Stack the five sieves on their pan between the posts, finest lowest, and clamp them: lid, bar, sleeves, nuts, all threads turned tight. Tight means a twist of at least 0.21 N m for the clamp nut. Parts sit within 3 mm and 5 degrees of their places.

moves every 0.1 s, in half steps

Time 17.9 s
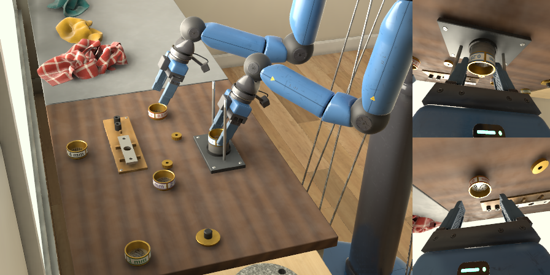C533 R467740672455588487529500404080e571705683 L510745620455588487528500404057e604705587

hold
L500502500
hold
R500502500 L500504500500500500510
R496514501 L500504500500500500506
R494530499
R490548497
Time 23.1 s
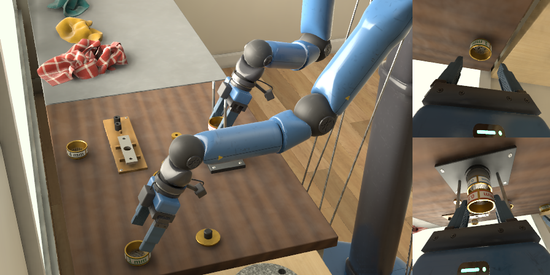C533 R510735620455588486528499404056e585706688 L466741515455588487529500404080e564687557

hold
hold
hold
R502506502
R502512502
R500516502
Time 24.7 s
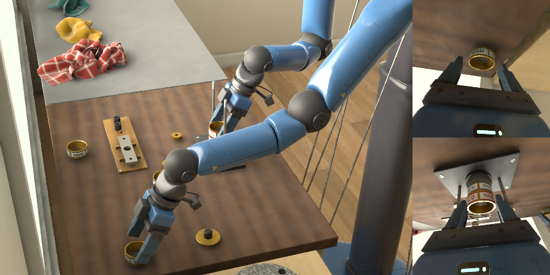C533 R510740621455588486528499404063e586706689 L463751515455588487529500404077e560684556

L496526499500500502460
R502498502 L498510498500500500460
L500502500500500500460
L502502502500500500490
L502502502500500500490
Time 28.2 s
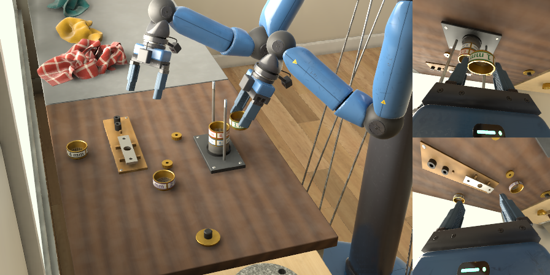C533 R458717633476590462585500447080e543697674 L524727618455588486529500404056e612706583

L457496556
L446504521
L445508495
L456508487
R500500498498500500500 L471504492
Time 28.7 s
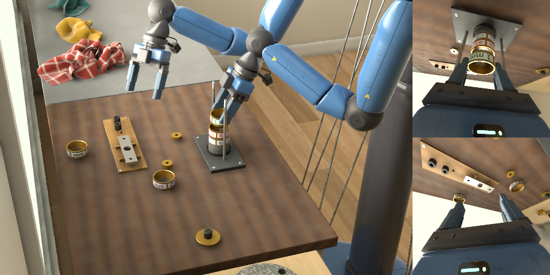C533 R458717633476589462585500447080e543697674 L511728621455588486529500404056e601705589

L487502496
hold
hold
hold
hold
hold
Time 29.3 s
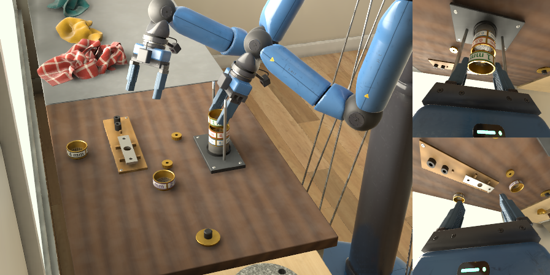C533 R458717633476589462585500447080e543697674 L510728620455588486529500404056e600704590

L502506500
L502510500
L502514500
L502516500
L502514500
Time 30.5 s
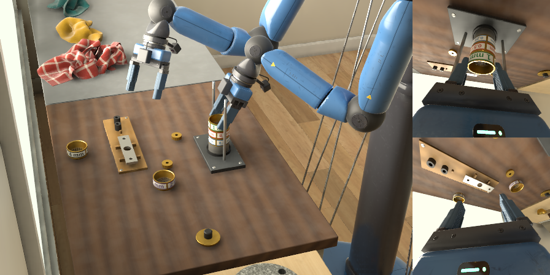C533 R459717633476589462585500447080e543697674 L510732620454588487529500404056e602705589

hold
hold
L500500500
hold
L502496500
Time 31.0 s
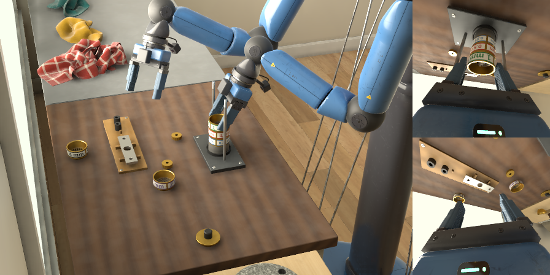C533 R458717633476589462585500447080e543697674 L510733620455588487529500404063e602705589

L512490502
L525484507
L537474505500502498500
L546466498498504498500
L544474468495514495500
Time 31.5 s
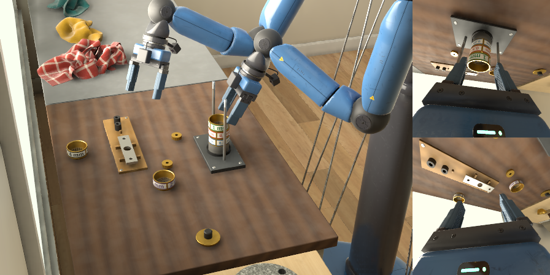C533 R458717633476589462585500447080e543697674 L518727621455588487527499404063e605705587

L535486439491524491500
L523496425489528489500
L512502422489530489517
L500508423489532489500
L489514429491532491500
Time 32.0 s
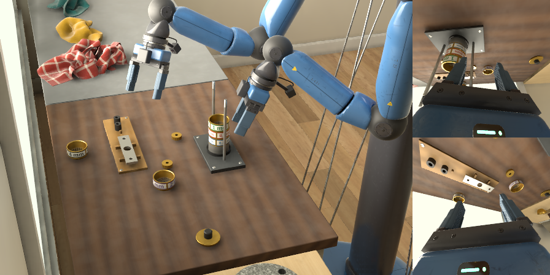C533 R458717633476589462585500447080e543697674 L523726602460591490500489401063e614706581

L469520431493530493500
L447524436495524495500
L423526449500512500500
L407524466505498505500
L398520479509486509500
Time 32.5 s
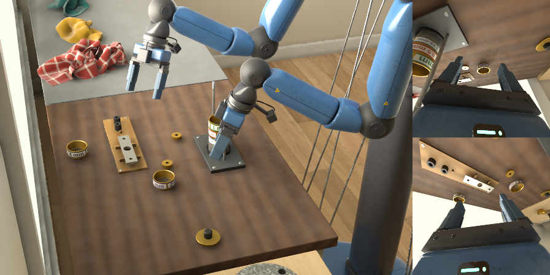C533 R458717633476589462585500447080e543697674 L507733586461592495484488402080e604705582

L396516489511482511500
L394514493513480510500
L401514495513480510500
L421518496509484509500
L447520497507490505500
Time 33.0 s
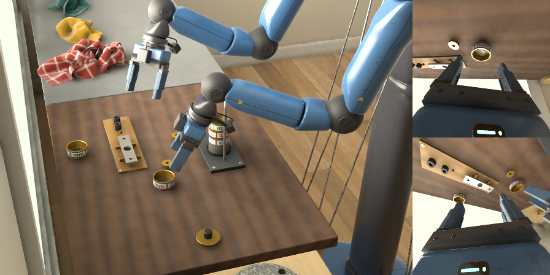C533 R458717633476589462585500447080e543697674 L482737584455589498500498400080e585701582

L472516500
L490510501
L498504502500500502500
hold
hold
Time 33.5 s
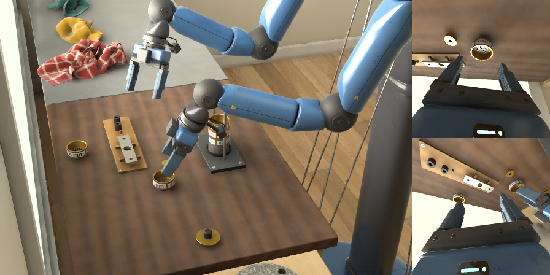C533 R458717633476589462585500447080e543697674 L477740583453588499503500400080e583700582

hold
hold
L498514502
L494532503
L490546501
L488554502500498500460
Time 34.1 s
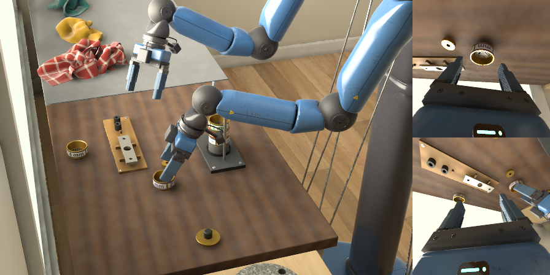C533 R458717633476589462585500447080e543697674 L475747584453588499503500400080e582700582

L492544501500498500460
L494526501500500500460
L498512500
L500502500500500500460
L502500500500500500490
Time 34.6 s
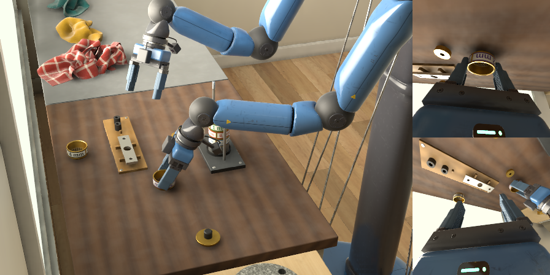C533 R458717633476589462585500447080e543697674 L474754584453588499503500400057e581700582

L500500500500500500490
L500500500500500500490
hold
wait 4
L500486500
L504472499
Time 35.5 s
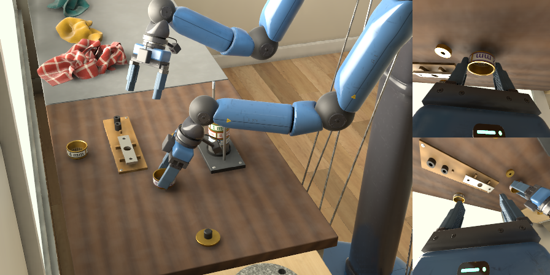C533 R458717633476589462585500447080e543697674 L474752584453588499503500400057e581700582

L524462501
L549458504
L577460506
L598464508498498498500
L606468511
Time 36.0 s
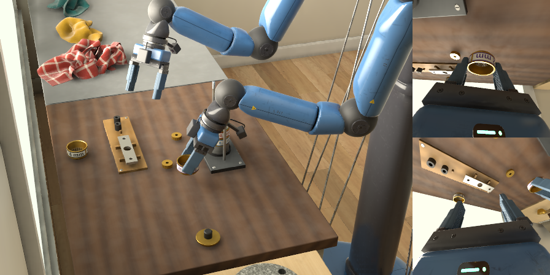C533 R458717633476589462585500447080e543697674 L492741585454588497504499400057e595704582

L604470513
L604470521500498498500
L601468529500494498500
L592466543500492498500
L582462558500490498500
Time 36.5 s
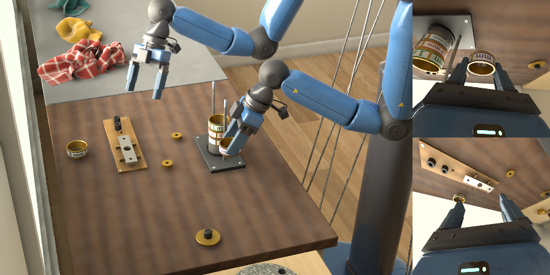C533 R458717633476589462585500447080e543697674 L519732594454589495509499400057e618706580

L560460575500486500500
L538460590502482500500
L513462599502480500500
L488468598500480502500
L468478583500484502500
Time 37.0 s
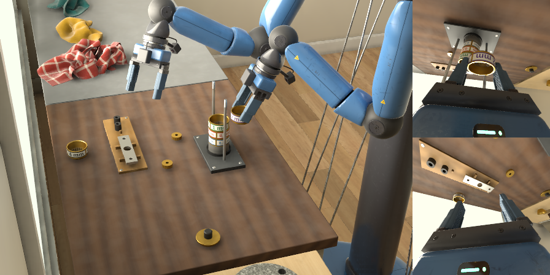C533 R458717633476589462585500447080e543697674 L525723615455588488524499403057e611706583

L457486558502490502500
L448498523
L445508495
L456508485500500500500
L472504489
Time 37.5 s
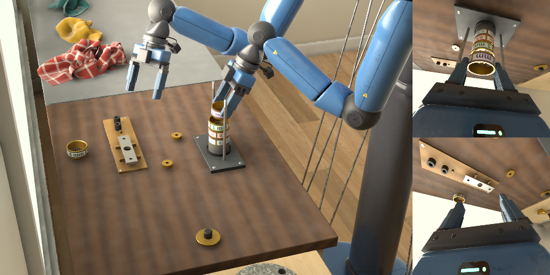C533 R458717633476589462585500447080e543697674 L511723621455588486529500404057e600704590

L487502496
hold
L500498500
hold
hold
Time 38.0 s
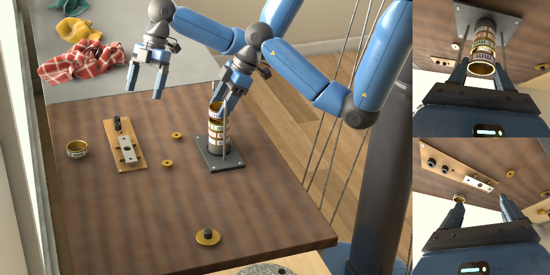C533 R458717633476589462585500447080e543697674 L510723621455588486529500404057e599704591

hold
L500504500
L502510498
L502516498
L502516500
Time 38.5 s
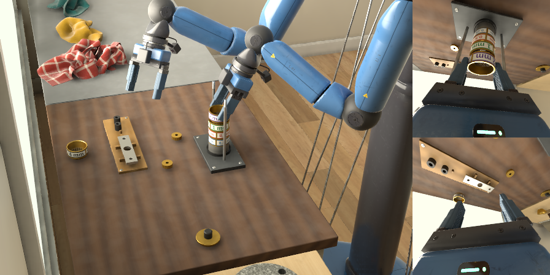C533 R458717633476589462585500447080e543697674 L510726620455588486529500404057e600704590

L500512500
L500508500
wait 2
L500502500500500500510
L500500500500500500506
hold
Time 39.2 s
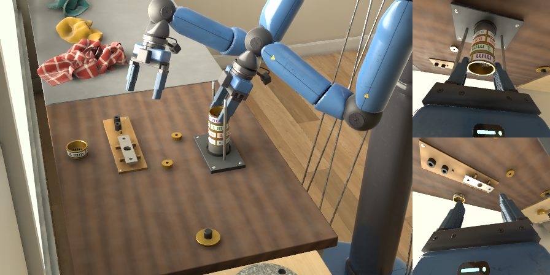C533 R458717633476589462585500447080e543697674 L510727620455588487529500404057e600704590

hold
hold
L502498500
L512492502
L525484507
L539472507
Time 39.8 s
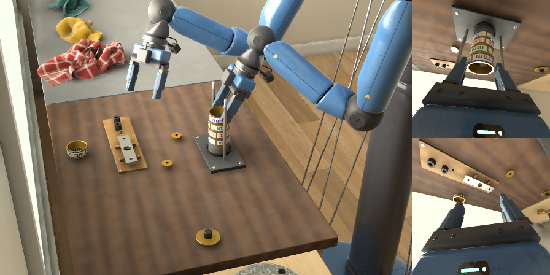C533 R458717633476589462585500447080e543697674 L513725621455588486529500404063e601705589

L548466498
L546470466500504498500
L538480431498508496483
L527488410497510494500
L518494401499510494500
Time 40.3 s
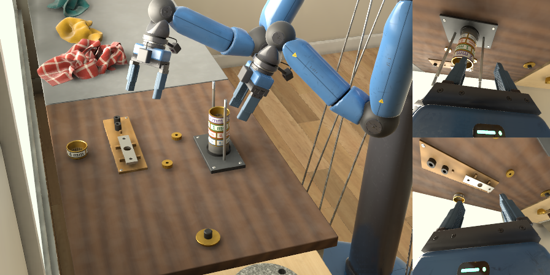C533 R458717633476589461585500447080e543697674 L524718609456589488524498403063e611706583

L505496397499508496500
L493498396498506498500
L481498400
L471498401500498500500
L465498402500494502500
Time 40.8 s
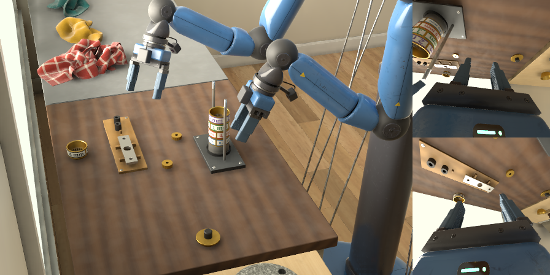C533 R459717633476589462585500447080e543697674 L521718581458590491519499402046e614706581

R500500500 L463496404501492504500
L469496415501492504500
L475496429
L484498452498496502500
L490498473
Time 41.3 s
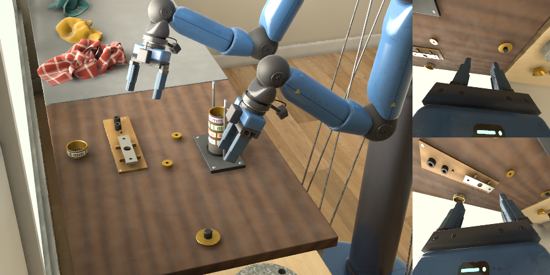C533 R458717633476589462585500447080e543697674 L514717560456589489524500403046e607706580

L496498488
hold
hold
R500500500 L500500500
R500508500e500508500 L500508500e500508500
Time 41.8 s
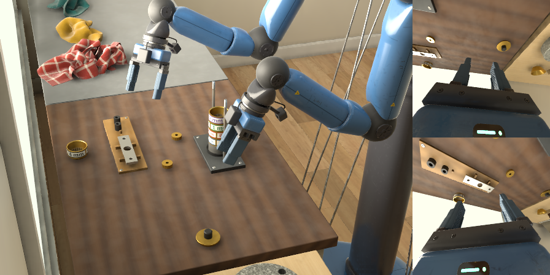C533 R458717633476589462585500447080e543697674 L513717558456589488525500403046e606706580

R500522500e500522500 L500522500e500522500
R500536500e500536500 L500536500e500536500
R500548500e502542500 L500548500e502542500
R500550500e504544499 L500550500e504542501
R500546500e502542500 L500546500e502542500
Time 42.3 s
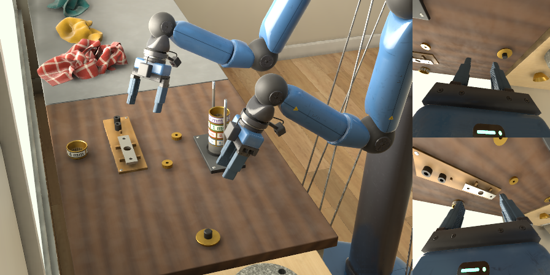C533 R458729633476589462585500447080e544706674 L513729558456589488525500403046e607715580

R502542500e500542500 L500542500e500542500
R502540500e500542500 L500540500e500542500
R500540500e500540500 L500540500e500540500
R500538500e500540500 L500538500e500540500
R500534500e498540498 L502534500e498540500
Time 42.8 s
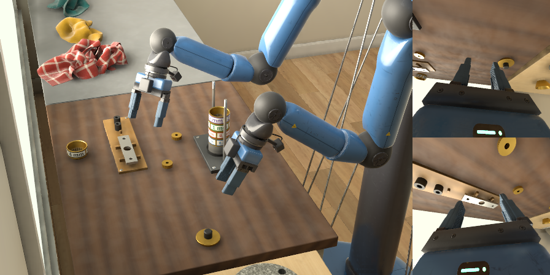C533 R459740633476589462585500447080e544718674 L513740558456589488525500403046e607726580

R500524500e494538499 L502526500e492540499
R500510500 L500512500
hold
hold
hold
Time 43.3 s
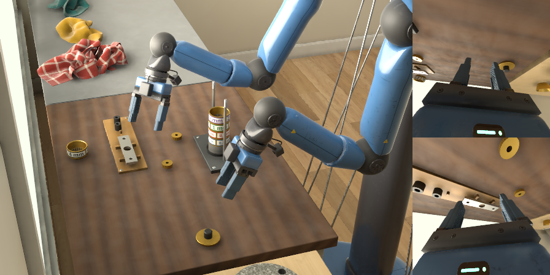C533 R458742633476589462585500447080e543722674 L513743558456589488525500403046e606731579

hold
R487498496502504500500
R471496492502510500500
R452494486500520500500
R439494482500528502500
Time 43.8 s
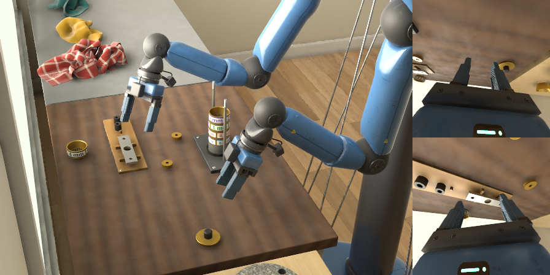C533 R451742631472589465578500438080e539720672 L513743558456589488525500403046e606731580

R433494480500532502500
R433494480500534502500
R435494480501534504500
R437494482499534506500
R437492482497534506500
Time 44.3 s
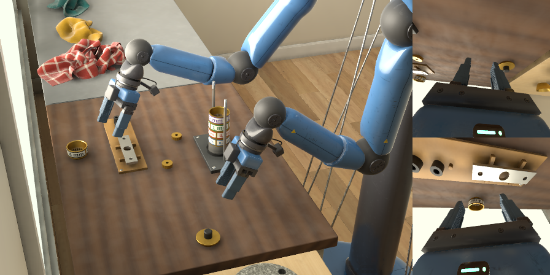C533 R432740625460588476555502416080e529713666 L513743558456589488525500403046e606731580

R435490482497534506500
R433490480495534507500
R433492480495532507500
R445498483497524504500
R460506487497514504500
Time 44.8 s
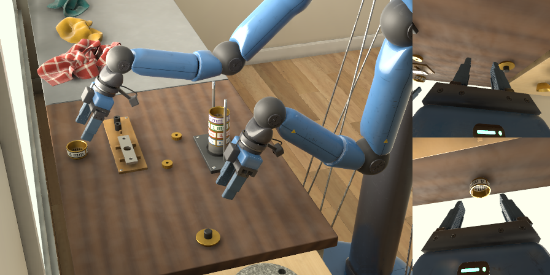C533 R417739621451586484531501405080e519702659 L513743558456589488525500403046e606731580

R479508495
R492506499500502502500
R498504500
hold
hold
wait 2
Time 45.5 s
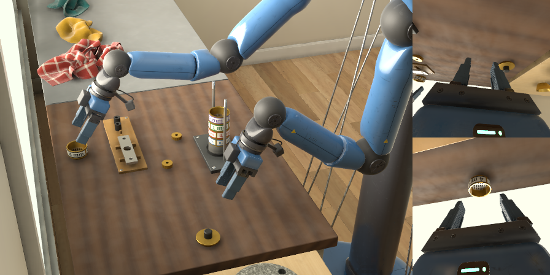C533 R413741620449585485529501404080e517700658 L513743558456589488525500403046e606731580

R498514500
R494530499
R488546498498500500500
R486554498498500500460
R490544499500500500460
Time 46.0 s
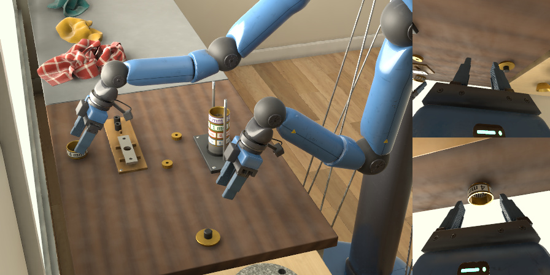C533 R411750619449585485529500404080e515697658 L513743558456589488525500403046e606731579

R496528499500500500460
hold
R500502500500500500460
R500500500500500500460
R500500500500500500490
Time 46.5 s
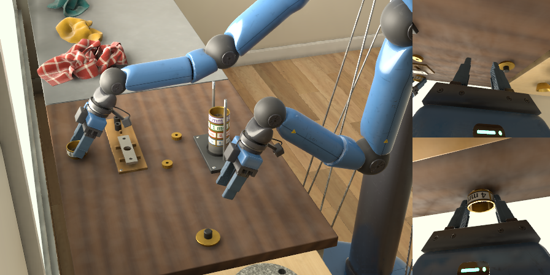C533 R410754619449585485529500404056e514696657 L513743558456589488525500403046e606731579

R502500500500500500490
R502500500500500500490
hold
hold
R500496500 L500494500
R500482500e498482500 L500482500e500484500
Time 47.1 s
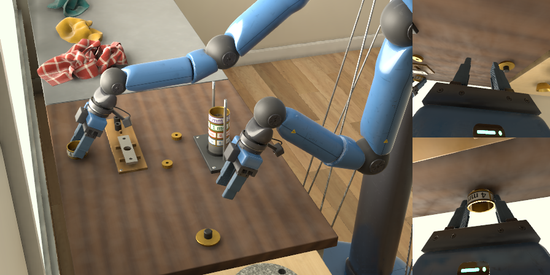C533 R411754619449585485529500404056e514696657 L513742558456589488525500403046e606731579

R500464500e498464500 L500466500e500466500
R500450500e500456500 L500454502e500456500
R502446502e500458500 L502448502e496458499
R502450502e500460500 L502450500e496458499
R500456500e500458500 L500456500e498458500
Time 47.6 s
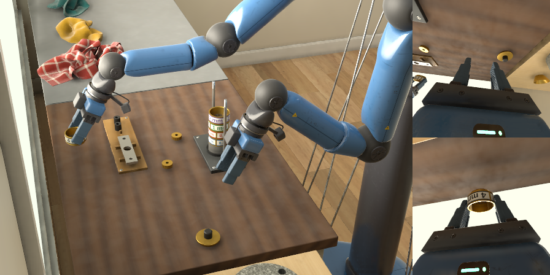C533 R411741619449585485529500404056e514685657 L513730558456589488525500403046e605720579

R500466500e498456500 L500466500e504460501
R500478500e498464500 L500480500e508468501
hold
hold
R500500500
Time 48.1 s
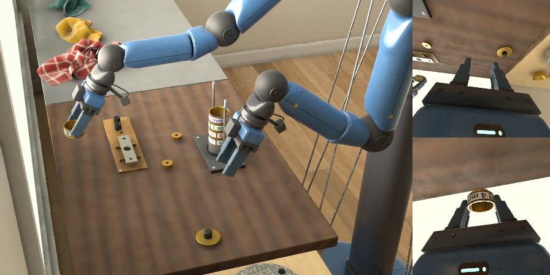C533 R411736619449585485529500404056e514679657 L513725558456589488525500403046e606714580

hold
hold
R514494500 L498504486
R534488502498500502500 L494510470500498502500
R559480501499498504500 L487522449501498504500
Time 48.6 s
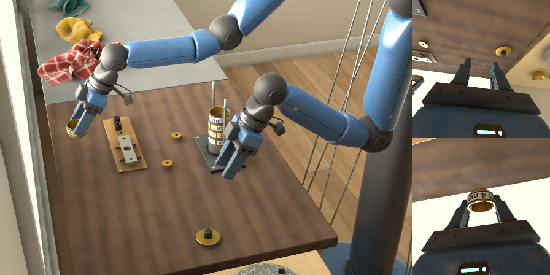C533 R412736619449585485529500404056e518683658 L513726556456589488525500403046e606714579

R579472500499496506500 L481532430499496506500
R589464499497496506500 L479536416499496506500
R595458498497496506500 L479536414499496506500
R595454498497496506500 L481532430497496506500
R594452496497496506500 L486526453
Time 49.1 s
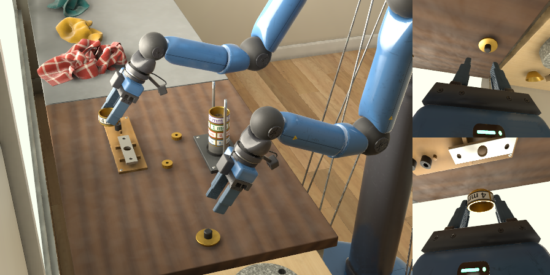C533 R435727619445581481532499405056e539701664 L507735536452586487528501404046e603713576

R592450496497496506500 L493518477
R592448496499496506500 L497510492
R592448496499498506500 L498504498
R594448496499498504500
R594450496
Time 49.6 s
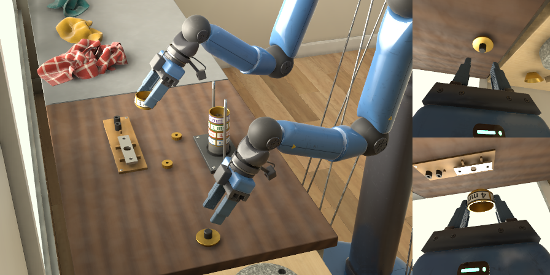C533 R464711618440577477535499406056e556709668 L505739531451586485529500404046e602713575

R594454496
R596458498
R599462499
R603472503501502496500
R606484507503504494500
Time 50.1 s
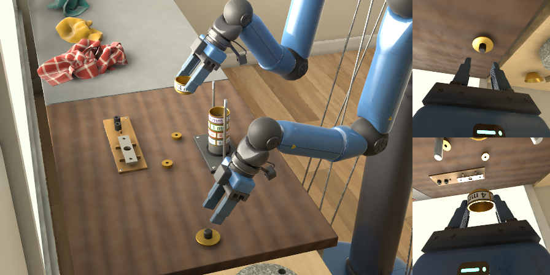C533 R491700618440577478534499406056e566712670 L505739531451586485529500404046e602713575

R604502509503504492500
R602518513503504490500
R595542518504506487500
R581560520504506487500
R548560514505504489500
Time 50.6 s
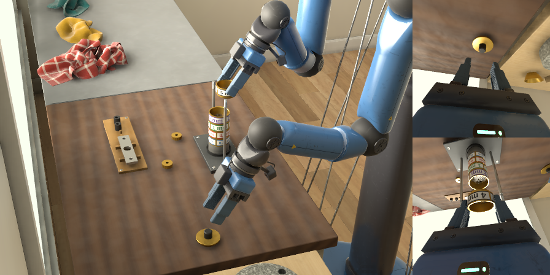C533 R517708622447583483530500404056e580714681 L505739531451586485529500404046e602713575

R513548504503502494500
R479534493
R456520485
R456510485
R471504492
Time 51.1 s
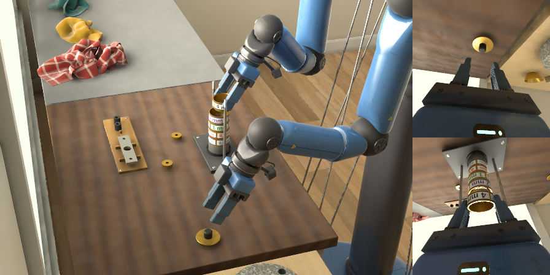C533 R512717621449585485529500404056e580714682 L505739531451586485529500404046e602713575

R487500496
hold
hold
R500500502
L500500500
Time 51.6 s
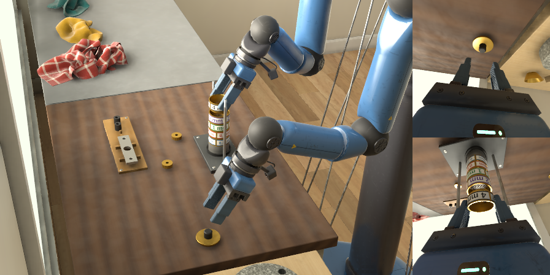C533 R510717621449585485529500404056e579714681 L505739531451586485529500404046e602713575

hold
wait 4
R502498500
L502498500
hold
hold
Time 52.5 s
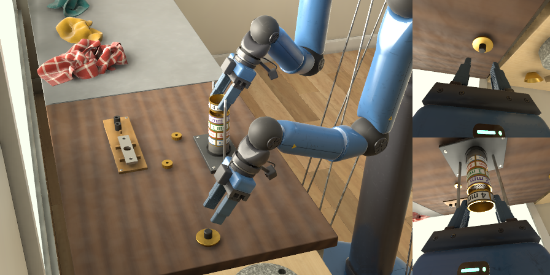C533 R510717621449585485529500404056e579714681 L506739531451586485529500404046e602713575

hold
R500504500
R500510500
R500516500
R500518500
R500514500
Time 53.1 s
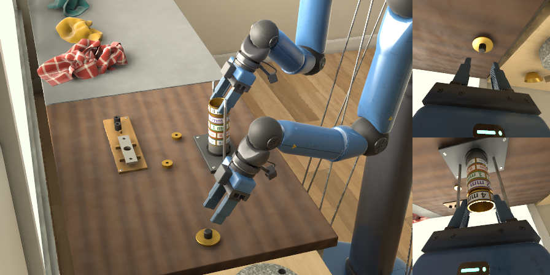C533 R510720621449585485529500404056e580714683 L506739531451586485529500404046e602713575

R500506500
hold
hold
R500502500500500498510 L496510501
R500502500500500498507 L494520501
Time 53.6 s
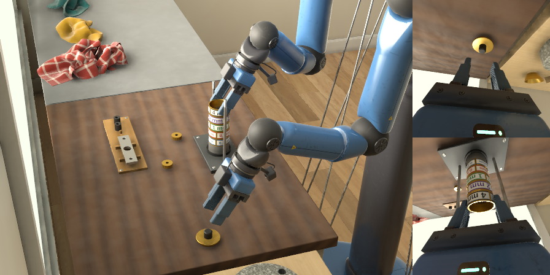C533 R510721620450585484529500404056e581714683 L505740531451586485529500404046e602713575

L490534499
L488544498500500502500
L488544498
L492538497500500500460
L494526497500500500460
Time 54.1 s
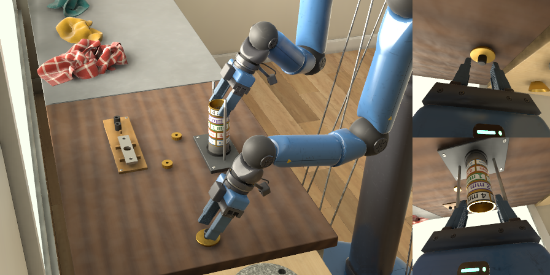C533 R510721620450585485529500404063e581714683 L502751531450586486529500404046e602713575

R502500500 L496516499500500500460
L500506500500500500461
hold
L500500500
hold
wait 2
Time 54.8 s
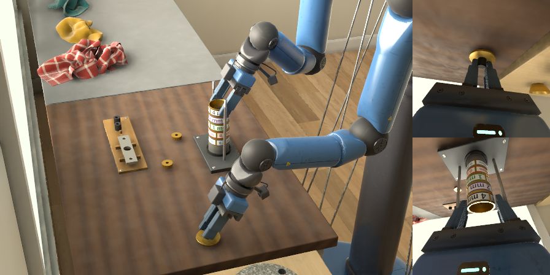C533 R510721620450585485529500404063e581714683 L502753530450586486529500404018e602713575

R511490505 L500486500
R523480509 L501470504
R534470516498504500500 L507456523500502500500
R537464523496508499500 L512448545500506500500
R518468528489516495500 L511446569502510500500
